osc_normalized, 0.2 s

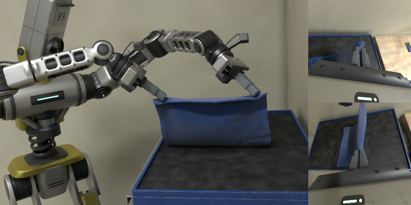R 503 220 1148, 45 61 -66, 80 -59 0, 4. L 690 399 1148, 76 11 -64, 33 -91 24, 5. Camera 1356 -325 1364, -83 51 -23, 54 84 -10

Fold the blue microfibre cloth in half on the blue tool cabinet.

[-0.079, 0.079, -0.112, 0.024, 0.034, 0.000, 0.88, -0.072, 0.079, -0.116, 0.032, 0.046, 0.000, 0.89]
